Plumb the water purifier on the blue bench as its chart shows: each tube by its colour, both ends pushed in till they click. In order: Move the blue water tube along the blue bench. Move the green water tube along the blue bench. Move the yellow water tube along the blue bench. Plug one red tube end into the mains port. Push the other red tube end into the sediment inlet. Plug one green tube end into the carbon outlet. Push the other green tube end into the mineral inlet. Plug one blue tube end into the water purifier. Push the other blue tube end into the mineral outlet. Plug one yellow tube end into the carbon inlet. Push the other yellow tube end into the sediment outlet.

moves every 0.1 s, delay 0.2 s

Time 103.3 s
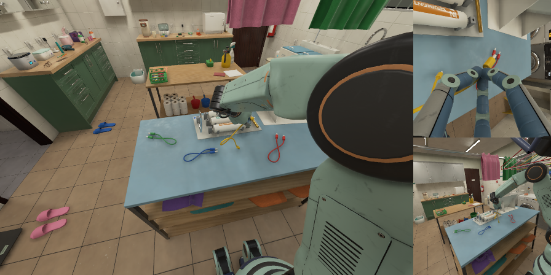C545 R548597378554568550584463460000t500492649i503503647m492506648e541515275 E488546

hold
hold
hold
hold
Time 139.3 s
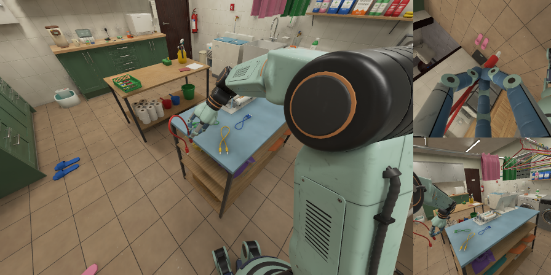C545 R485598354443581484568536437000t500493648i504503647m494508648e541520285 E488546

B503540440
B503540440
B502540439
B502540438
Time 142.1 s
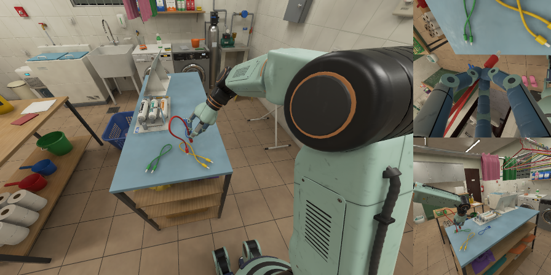C545 R485598354443581484568536437000t500493648i504502647m494508648e541520285 E488546

hold
hold
hold
hold
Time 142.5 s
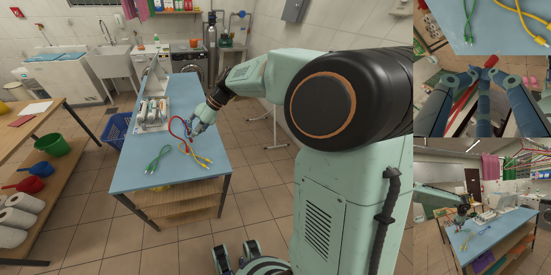C545 R485598354443581484568536437000t500493648i504502647m494508648e541520285 E488546

hold
hold
R500497500
R500490500e500490500
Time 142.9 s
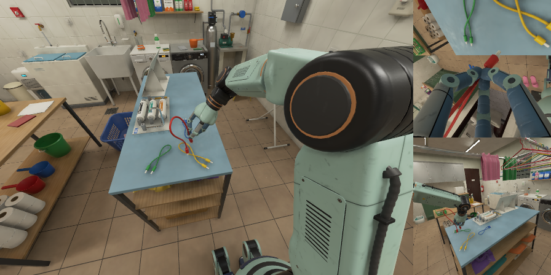C545 R485598354443581484568536437000t500493648i504502647m494508648e541520285 E488546

R500481501e500480500
R500475502e500475500
R500473501500500500500e500475499
R500474500e500475499
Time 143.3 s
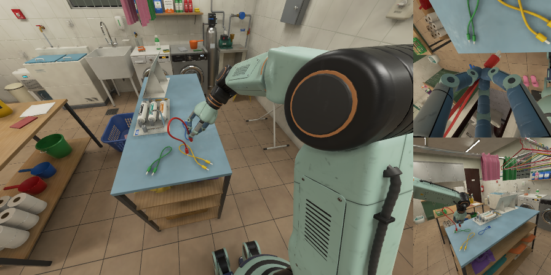C546 R485597355443581485568536437000t500493648i504502647m494508648e541519285 E488546

R500478500e500475501
R500484500e499475503
R500491499e499477504
R500499499
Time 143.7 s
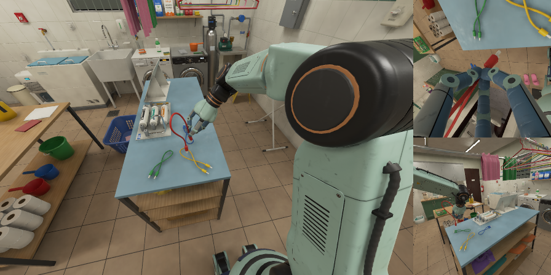C545 R485597356443581485568536437000t500493648i504502647m494508648e541518286 E488546

hold
hold
R501496498500500500500
hold
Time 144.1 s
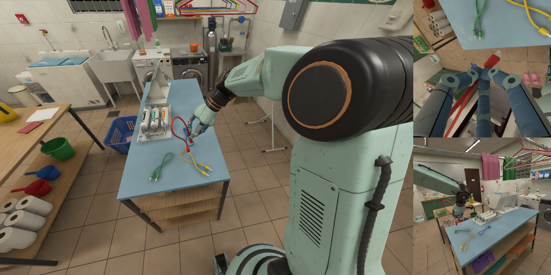C545 R485600355443581485568536437000t500493648i504502647m494508648e541518287 E488546

R500500502
hold
hold
hold
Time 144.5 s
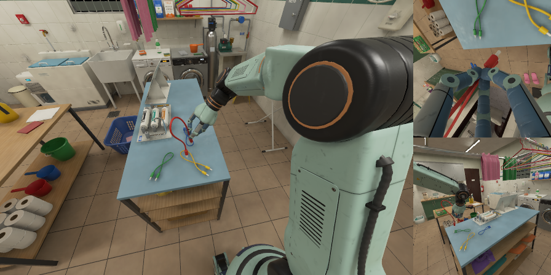C546 R485600355443581484568536436000t500493648i504502647m494508648e541518287 E488546

B500502500
B500504500
B500506500
B501509500
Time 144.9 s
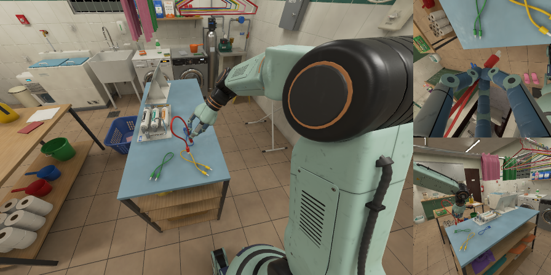C546 R485599355443581484568536436000t500493648i504502647m494508648e540518287 E488546

B501511500
B501513500
B500516500
B500518500
